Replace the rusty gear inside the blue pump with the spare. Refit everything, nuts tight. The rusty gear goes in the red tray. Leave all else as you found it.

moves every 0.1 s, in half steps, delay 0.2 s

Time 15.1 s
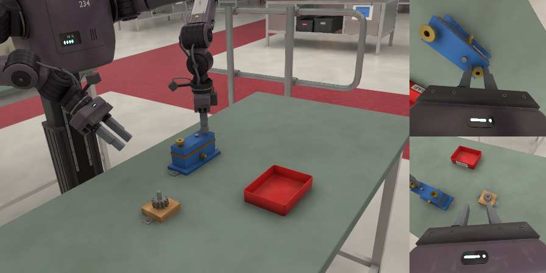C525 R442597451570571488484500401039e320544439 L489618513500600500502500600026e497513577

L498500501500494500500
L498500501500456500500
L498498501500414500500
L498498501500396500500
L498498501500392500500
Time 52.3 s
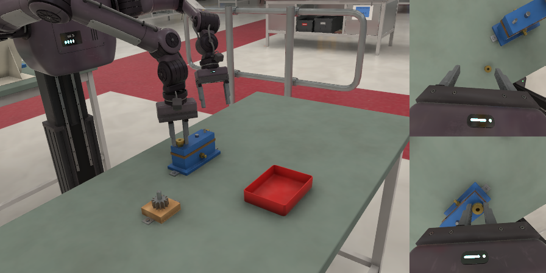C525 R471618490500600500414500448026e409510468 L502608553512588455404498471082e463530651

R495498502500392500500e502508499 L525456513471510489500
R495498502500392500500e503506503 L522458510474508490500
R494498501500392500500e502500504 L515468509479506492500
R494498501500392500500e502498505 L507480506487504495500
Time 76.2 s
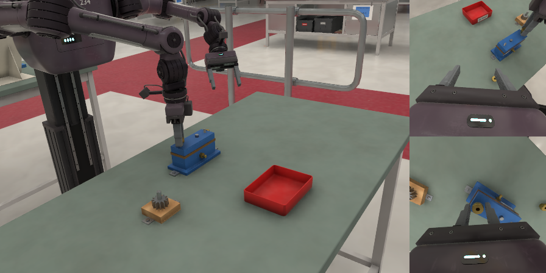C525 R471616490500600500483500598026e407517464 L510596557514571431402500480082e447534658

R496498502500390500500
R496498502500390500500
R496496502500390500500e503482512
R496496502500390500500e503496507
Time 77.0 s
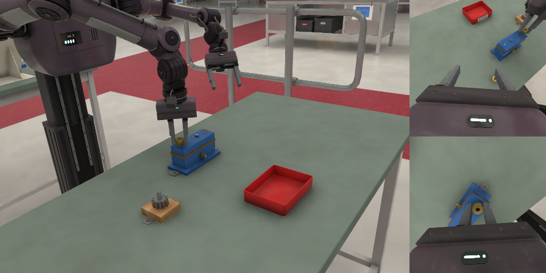C525 R471616490500600500404500473026e408509468 L510596556514571431402500480082e447535658

R495496502500390500500e503506503
R495494502500390500500e503506501
R495494502500390500500e502500504
R495494502500390500500e502498505
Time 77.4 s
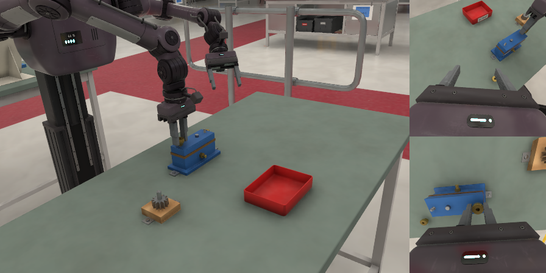C525 R471616490500600500465500406026e408509468 L510597557514571431402500480082e447536658

R494494501500390500500e502498504
R494494501500390500500e504504505
R494494501500390500500e503506503
R494494501500390500500e502498505
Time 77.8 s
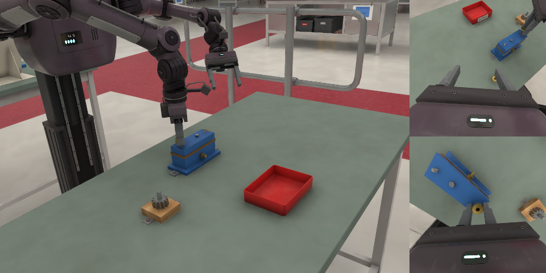C525 R471616490500600500536500407026e408508468 L510597557514571431402500480082e447536658

R496492500500398500500e503498507
R496496500500438500500e504506505
R496498500500478500500
hold
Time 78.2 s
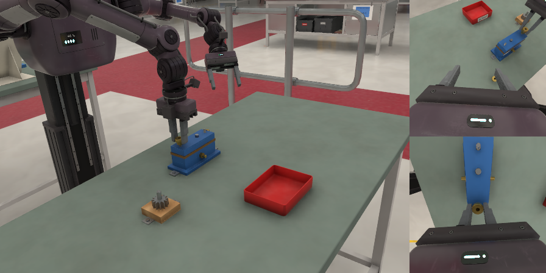C525 R471615490500600500592500460026e408508468 L509596557514571431402500480082e447536658

hold
R496476500 L487500482500508500503
R493456499 L477504462500518500500
R480454494500504500500 L469506446502526499500
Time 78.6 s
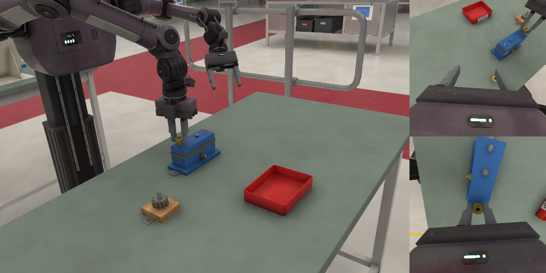C525 R471615490500600500593500462026e408507468 L509597556514571431402500480082e449535658

R458464490500510500500 L465508435502530499500
R431482482500516500500 L461510427502532499500
R406498476500522500500 L461510427502534499500
R395506474500524500500 L460510430502534499500
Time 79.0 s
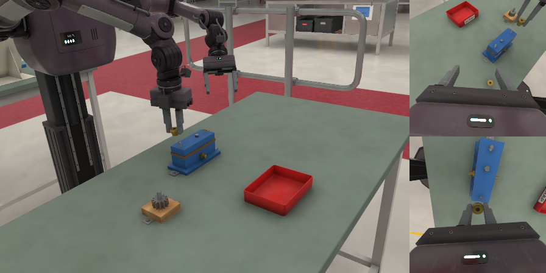C525 R465607489500600500590500457026e401501461 L503599544500571430400500501085e463531651

R395514476500526500500 L460508430500534500500
R410540481501528502500 L463510431500534500500
R430568485501530502500 L463510431502534499500
R459590492500528500500 L463510431502534499500
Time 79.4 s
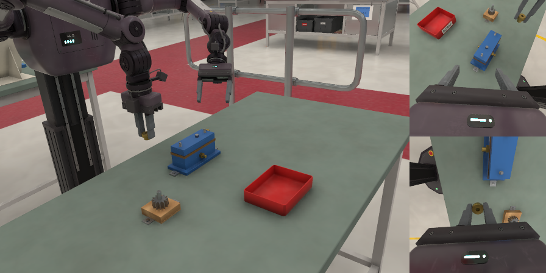C525 R443609483501600500581499441026e388502448 L495601528482572433404500527085e480526638

R485596496500524500500e519562498 L463510431500534500500
R496582500500518500500e522552506 L463514436500532500500
R498560501499514498500 L465518441502530499500
R496540502499508498500 L467530449501522497500
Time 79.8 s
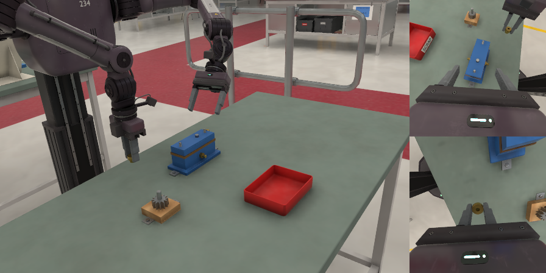C525 R436631482499600500566501425026e390515447 L486605511463573442415500553085e492522619

R496526500500502500523e501530497 L471542458499510498500
R496514502 L476552471500502500500
R498506501 L482552479
L490546487500500500500
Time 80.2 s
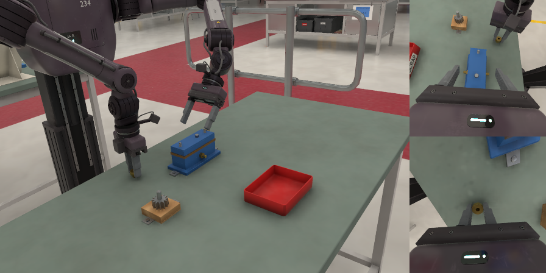C525 R436637482500600500564500423026e390520447 L480614501458573447422500562085e497524605

L496534495
L496516500
hold
hold
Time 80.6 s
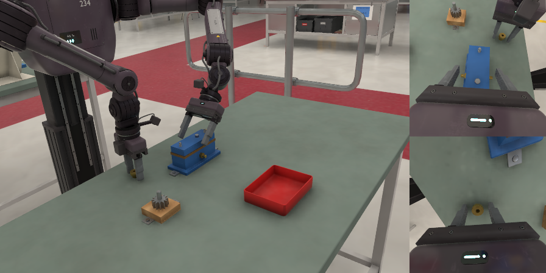C525 R436638482500600500564500423049e391521447 L479622500457573447422500562085e498528600

L498498501500500500460
L498498501500500500460
L497500499500500500460
L497498499500500500460
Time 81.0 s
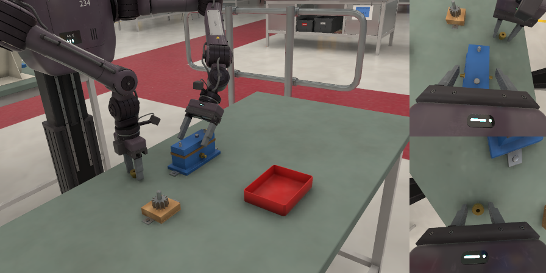C525 R436638482500600500564500423049e390521447 L479622500457573447422500562085e498528600

L496498502500500500460
L498498501499500498460
L498498501499500498490
L498498501500500500490
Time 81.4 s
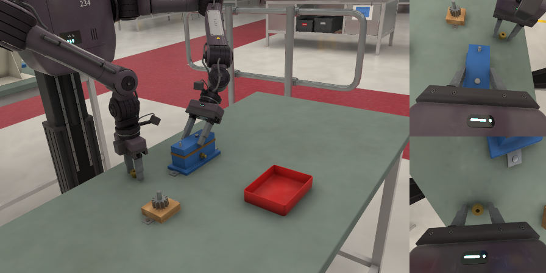C525 R436638482500600500564500423049e390521447 L479622500457573447422500562054e498528600

L498498501500500500490
hold
hold
hold
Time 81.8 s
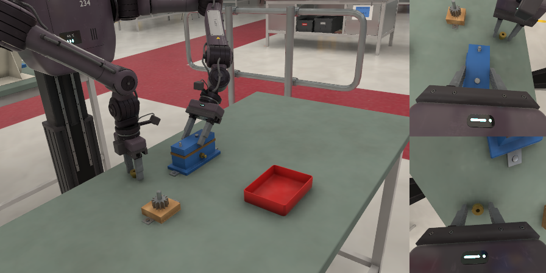C525 R436638482500600500564500423049e390521447 L479622500457573447422500562054e498528600

hold
L497492499
L497484499
L498474501
L496470502
L498468501
R496494500 L498464501
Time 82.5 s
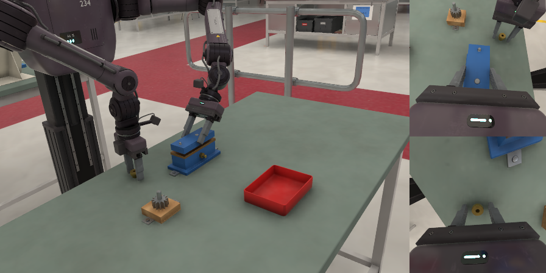C525 R436638482500600500564500423049e390521447 L479618500458573447422500562054e498526602

R497474499 L498450501
R500450500499500498536 L501440502500498500500e497474512
R507438501503500497500 L511444506500494500500
R519434498508498492500 L529454511500486500500
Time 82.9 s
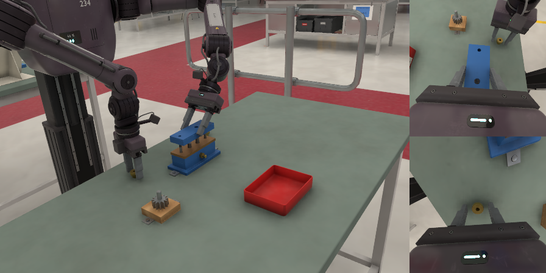C525 R436634482500600500564500423049e389517446 L479610500458573446421500562054e497522606

R549434496517494484500 L556472517500474500500
R575436495526490475500 L575488521500466500500
R588440496531488471500 L582496527500464500500
R592444505533488470500 L585496528500464500500
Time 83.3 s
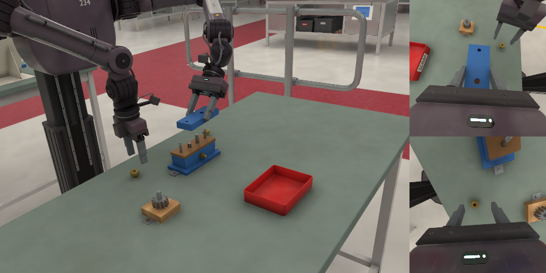C525 R447618481512599512567501426084e382511442 L491602503468573440412500547054e494521614

R588460527534488468500 L582496527500464500500
R583480549536488467500 L582496527499462498500
R572498564532488468500 L580498528499462498500
R560510572527490473500 L578500529500464500500
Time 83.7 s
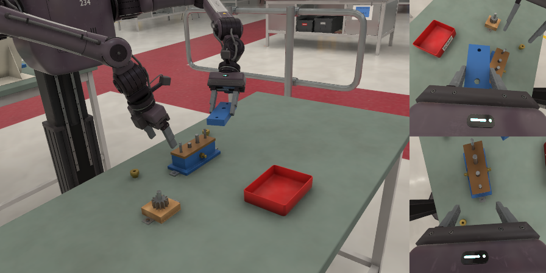C525 R467610486532587538574502433085e378517440 L510602509486573434402500520054e491523621

R541512558522494480500 L571510528500464500500
R525508541513496485500 L562522521499466498500
R507504521508498492500 L547550517499478498500
L532576512500490500500e520514465
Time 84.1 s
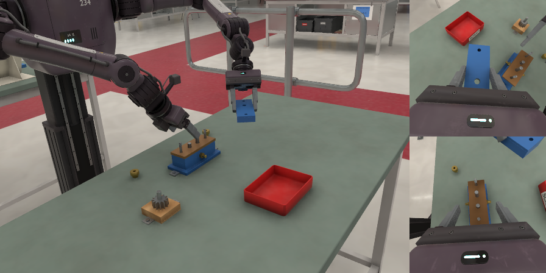C525 R477612497541575552578500437085e382527441 L525605514503573432400500496054e490524624

R497500499 L515594509e520520456
L503594503e519530454
L495582502e517530455
L494560501
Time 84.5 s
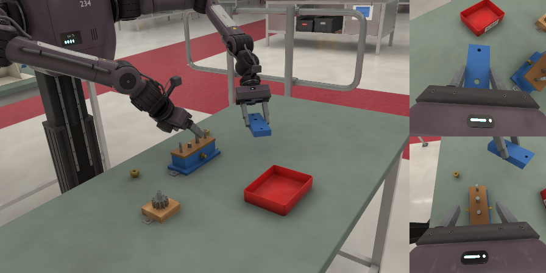C525 R478612499543573554578500438085e382528441 L532622516508573433401500488054e493529616

L494538501
L494526501499500498530
L496512502
L496502500500500500500
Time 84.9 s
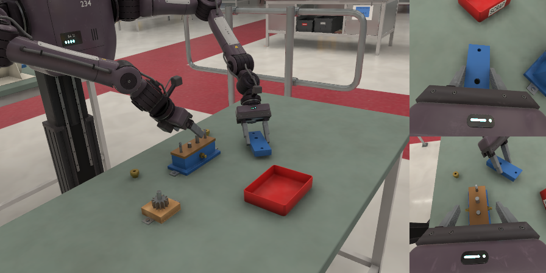C525 R478612499543573554578500438085e382528441 L532636516508573432401500488054e495533611

hold
hold
L498498501
hold
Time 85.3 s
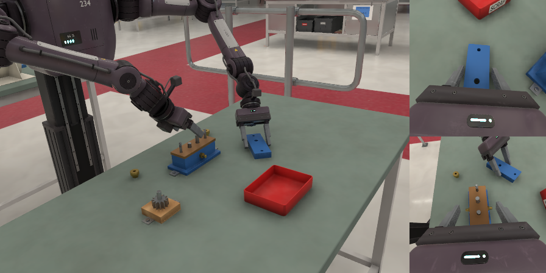C525 R478612499543573554578500438085e382528441 L532637516508573432401500488084e495533611

hold
R502518510 L495476509
R510540517 L494454516
R510548522 L493442518
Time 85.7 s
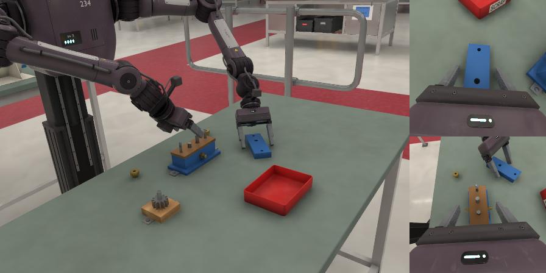C525 R479614499543573554578500438085e383529442 L531635516508573432401500488084e494532612

R507544516 L488438523500498500460
R503536507 L480434524500486500460
R498528501 L471436524497474499460
R496514500 L460438529497462499500
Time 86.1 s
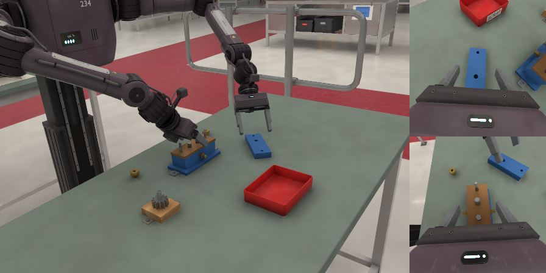C525 R481624503542573554578500438085e387536445 L530622522511573433401500484084e490528623

L455440531497454499500
L454446529497456499460
L459454525497462499464
R498500501 L471464517497472499500
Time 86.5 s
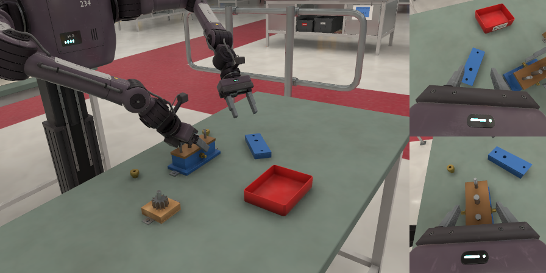C525 R481626503543573554578500438085e387537446 L521609528532572438411500454047e480526638

R498500501500500500460 L480476513497480499500
R497500499500500500460 L490488507
R497498499500500500460
hold
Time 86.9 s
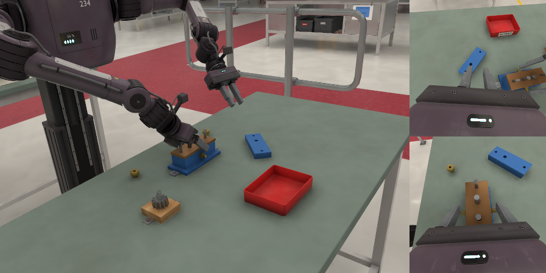C525 R481626503542573554578500438085e388537446 L517604531542570443420500440025e476526642

hold
R496498502500500500460 L496498500
R496498502500500500460
R496498500500500500490
